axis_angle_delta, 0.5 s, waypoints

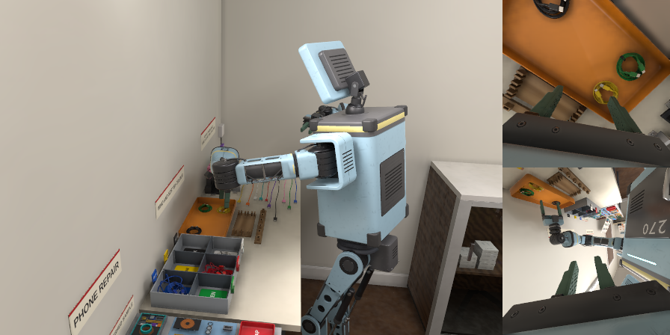R 346 -202 353, -10 98 -20, -99 -12 -9, 31. L 496 212 85, 2 4 -100, 82 -57 0, 83. Base. Camera -604 1449 872, 57 -74 -35, -78 -62 3

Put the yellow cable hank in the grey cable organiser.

right position: 0.0 0.0 0.0
left position: 3.8 -4.1 -0.3; rotation: -0.01 -0.04 -1.00 3.6
base: 0.0 0.0 0.0
